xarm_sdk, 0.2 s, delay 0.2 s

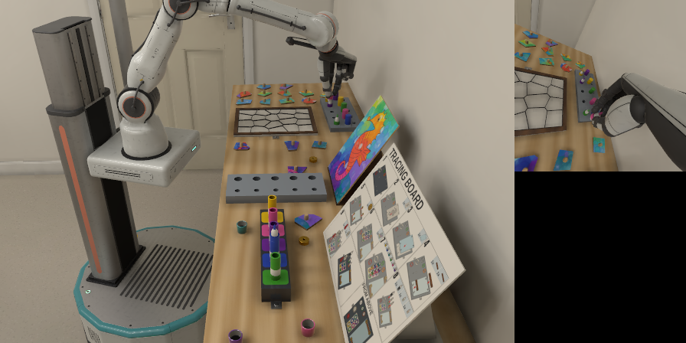R 639 296 173, 2 6 -100, 25 96 6, 5, tips 21 52 176, 34 77 178, 8 80 177, -15 60 80, -31 59 72. Base. Camera 833 -1225 766, -25 82 -52, 96 28 -2
arm.set_servo_cartesian([638.9, 296.4, 172.5, 176.3, 0.2, 165.2])
arm.set_gripper_position(33)
arm.move_thumb(21.0, 52.3, 176.0)
arm.move_index(33.8, 77.4, 178.3)
arm.move_middle(8.3, 80.4, 177.2)
arm.move_ring(-14.5, 59.8, 79.9)
arm.move_little(-31.2, 59.2, 72.3)
base.move(0.0, 0.0, 0.0)

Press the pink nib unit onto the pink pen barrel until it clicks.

arm.set_servo_cartesian([632.4, 191.6, 179.3, 176.3, 0.2, 154.6])
arm.set_gripper_position(0)
arm.move_thumb(22.7, 60.6, 173.8)
arm.move_index(32.2, 71.8, 176.2)
arm.move_middle(8.6, 77.0, 175.6)
arm.move_ring(-14.5, 61.6, 79.0)
arm.move_little(-30.6, 59.2, 72.1)
